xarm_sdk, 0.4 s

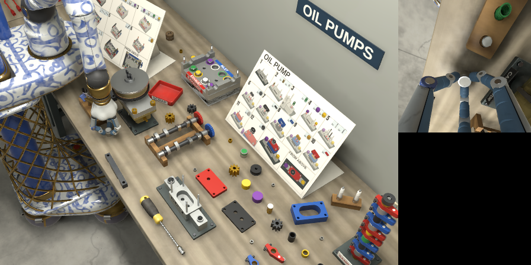R 105 -342 26, 0 1 -100, 100 -8 0, 20, tips 0 -19 147, 16 9 146, -15 8 146. Base. Camera -229 -1432 1236, 37 56 -74, 84 -55 1
arm.set_servo_cartesian([105.2, -341.6, 26.3, 179.9, -0.6, 85.2])
arm.set_gripper_position(121)
arm.move_thumb(0.0, -18.7, 146.5)
arm.move_index(15.6, 9.2, 146.0)
arm.move_middle(-15.3, 8.5, 145.8)
base.move(0.0, 0.0, 0.0)

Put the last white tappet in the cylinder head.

arm.set_servo_cartesian([105.2, -341.7, 43.1, 179.8, -0.6, 85.2])
arm.set_gripper_position(34)
arm.move_thumb(0.0, -6.3, 140.9)
arm.move_index(0.5, -0.3, 137.1)
arm.move_middle(-0.9, 0.3, 137.7)
base.move(0.1, 0.0, 0.0)
